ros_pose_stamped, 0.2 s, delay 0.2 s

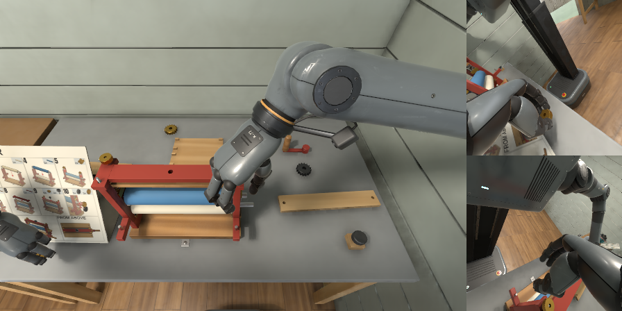R 324 -14 332, 0 0 -100, -52 85 0, 37, tips 17 20 124, 26 74 125, 6 74 124, -13 40 67. L 298 504 69, 1 0 -100, 34 94 1, 15, tips 16 -31 123, 25 -63 124, 6 -62 125, -14 -42 56. Base. Head 0 50. Camera 127 0 680, 64 0 -77, 0 -100 0
right_pose: {position: {x: 0.3235, y: -0.0138, z: 0.3315}, orientation: {x: 0.272, y: -0.962, z: -0.001, w: 0.000}}
right_gripper: {position: 0.0368}
right_thumb: {thumb_x: 0.0169, thumb_y: 0.0204, thumb_z: 0.1239}
right_index: {index_x: 0.0260, index_y: 0.0735, index_z: 0.1246}
right_middle: {middle_x: 0.0056, middle_y: 0.0739, middle_z: 0.1240}
right_ring: {ring_x: -0.0131, ring_y: 0.0403, ring_z: 0.0669}
left_pose: {position: {x: 0.2982, y: 0.5040, z: 0.0694}, orientation: {x: 0.172, y: 0.985, z: 0.003, w: 0.006}}
left_gripper: {position: 0.0151}
left_thumb: {thumb_x: 0.0163, thumb_y: -0.0310, thumb_z: 0.1225}
left_index: {index_x: 0.0249, index_y: -0.0628, index_z: 0.1243}
left_middle: {middle_x: 0.0056, middle_y: -0.0622, middle_z: 0.1246}
left_ring: {ring_x: -0.0135, ring_y: -0.0424, ring_z: 0.0565}
base: {forward: 0.0000, left: 0.0000, turn_left: 0.000}
head: {pan: -0.002, tilt: 0.881}

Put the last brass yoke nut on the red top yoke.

right_pose: {position: {x: 0.3234, y: -0.0140, z: 0.3315}, orientation: {x: 0.272, y: -0.962, z: -0.001, w: 0.000}}
right_thumb: {thumb_x: 0.0170, thumb_y: 0.0204, thumb_z: 0.1239}
right_index: {index_x: 0.0261, index_y: 0.0740, index_z: 0.1245}
right_middle: {middle_x: 0.0056, middle_y: 0.0738, middle_z: 0.1240}
right_ring: {ring_x: -0.0133, ring_y: 0.0403, ring_z: 0.0670}
left_pose: {position: {x: 0.2980, y: 0.5034, z: 0.1190}, orientation: {x: 0.168, y: 0.986, z: 0.002, w: 0.006}}
left_gripper: {position: 0.0001}
left_thumb: {thumb_x: 0.0202, thumb_y: -0.0585, thumb_z: 0.1115}
left_index: {index_x: 0.0240, index_y: -0.0470, index_z: 0.1184}
left_middle: {middle_x: 0.0056, middle_y: -0.0474, middle_z: 0.1179}
left_ring: {ring_x: -0.0133, ring_y: -0.0417, ring_z: 0.0568}
base: {forward: -0.0002, left: 0.0000, turn_left: 0.000}
